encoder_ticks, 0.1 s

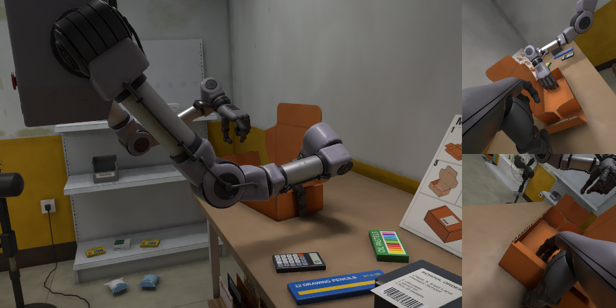R joints 31 2 65 -142 99 88, 525 -96 18, 0 -2 -100, -10 99 -2, 69, tips 15 3 124, 24 88 125, 5 87 125, -14 82 122, -35 82 109. L joints 29 22 85 -112 97 116, 518 190 161, 6 -18 -98, -25 95 -19, 33, tips 15 -13 111, 24 -79 112, 5 -44 74, -11 -40 66, -27 -38 60. Torso joints 482. Base. Camera -65 -916 387, 44 87 -21, 89 -46 -5
2399,2076,2791,434,3176,3050,69,15,3,124,24,88,125,5,87,125,-14,82,122,-35,82,109,2375,2297,3019,770,3151,3370,33,15,-13,111,24,-79,112,5,-44,74,-11,-40,66,-27,-38,60,482,0,0,2048

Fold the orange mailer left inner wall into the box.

2392,2072,2793,410,3170,3050,69,15,4,124,24,88,126,5,87,126,-14,83,122,-36,82,109,2375,2368,2962,850,3174,3288,33,15,-13,112,24,-79,112,5,-44,74,-11,-40,66,-27,-38,60,481,0,0,2048
